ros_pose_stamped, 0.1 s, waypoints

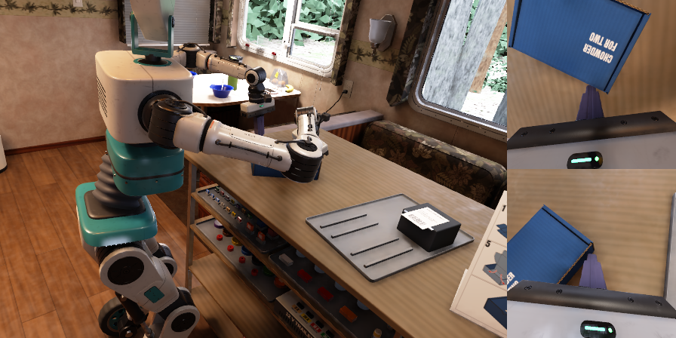R 607 -107 51, 45 20 -87, 14 -98 -16, 0. L 520 138 64, 15 -9 -98, -98 -15 -13, 0. Base. Camera -179 -1020 628, 45 77 -45, 88 -46 11
right_pose: {position: {x: 0.6068, y: -0.1075, z: 0.0507}, orientation: {x: -0.966, y: -0.051, z: -0.236, w: 0.093}}
right_gripper: {position: 0.0000}
left_pose: {position: {x: 0.5199, y: 0.1382, z: 0.0638}, orientation: {x: -0.752, y: 0.653, z: -0.087, w: 0.013}}
left_gripper: {position: 0.0000}
base: {forward: 0.0000, left: 0.0000, turn_left: 0.000}

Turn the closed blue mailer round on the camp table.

right_pose: {position: {x: 0.6140, y: -0.1060, z: 0.0510}, orientation: {x: -0.965, y: -0.051, z: -0.239, w: 0.094}}
left_pose: {position: {x: 0.5134, y: 0.1361, z: 0.0638}, orientation: {x: -0.752, y: 0.654, z: -0.085, w: 0.009}}
